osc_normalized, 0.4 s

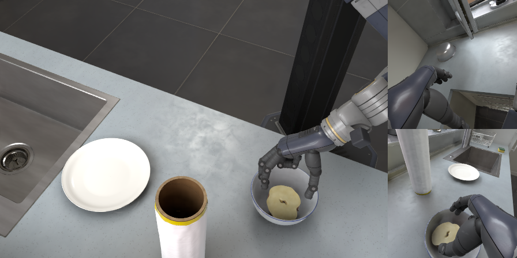R 451 -479 98, 38 -27 -88, -59 -81 0, 71, tips 15 3 124, 24 90 125, 6 90 125, -10 41 62, -22 40 55. L 418 -53 314, 5 -11 -99, -98 17 -7, 96, tips 15 12 123, 21 -106 124, 4 -106 125, -13 -107 122, -28 -104 102. Camera 805 -799 822, -60 21 -78, 32 95 0

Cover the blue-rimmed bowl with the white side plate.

[-0.017, -0.030, 0.131, 0.000, 0.000, 0.000, -0.47, 0.000, 0.000, 0.000, 0.000, 0.000, 0.000, 0.000, 0.000, 0.000, 0.001, -0.001, 0.013, -0.001, 0.000, 0.010, 0.000, 0.000, 0.000, 0.000, 0.000, 0.000, -1.00, 0.000, 0.000, 0.000, 0.000, 0.000, 0.000, 0.000, 0.000, 0.000, 0.000, 0.000, 0.000, 0.000, 0.000, 0.000]
